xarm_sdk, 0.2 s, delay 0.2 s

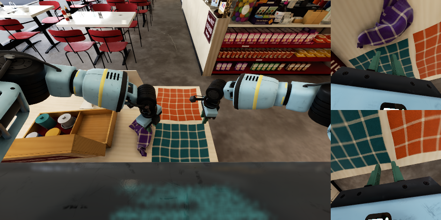R 482 -210 75, 0 1 -100, 100 -1 0, 30. L 410 65 108, 1 0 -100, 80 -60 1, 30. Base. Head 0 52. Camera 109 0 621, 62 0 -78, 0 -100 0
right.set_servo_cartesian([482.1, -210.4, 74.9, -179.7, -0.7, 89.2])
right.set_gripper_position(235)
left.set_servo_cartesian([410.1, 65.3, 108.2, 179.5, -0.2, 53.4])
left.set_gripper_position(232)
base.move(0.0, 0.0, 0.0)
head.move(-0.1, 51.5)

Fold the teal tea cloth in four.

right.set_servo_cartesian([482.1, -210.1, 75.4, -179.8, -0.7, 89.2])
left.set_servo_cartesian([443.4, 51.3, 97.6, 179.1, -0.5, 68.6])
base.move(-0.1, 0.0, 0.0)
head.move(-0.3, 51.5)
